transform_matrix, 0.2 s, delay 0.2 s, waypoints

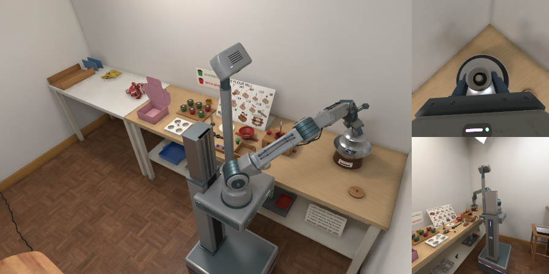R 436 676 1020, 33 42 -85, 78 -63 -1, 51. Base. Camera 560 -749 2069, -51 58 -64, 80 59 -10
matrix: 0.535 0.779 0.327 0.436 0.658 -0.627 0.418 0.676 0.530 -0.008 -0.848 1.020; gripper: 0.051
base: 0.000 0.000 0.000

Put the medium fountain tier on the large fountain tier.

matrix: 0.529 0.783 0.326 0.436 0.661 -0.622 0.421 0.676 0.532 -0.007 -0.847 1.011; gripper: 0.042
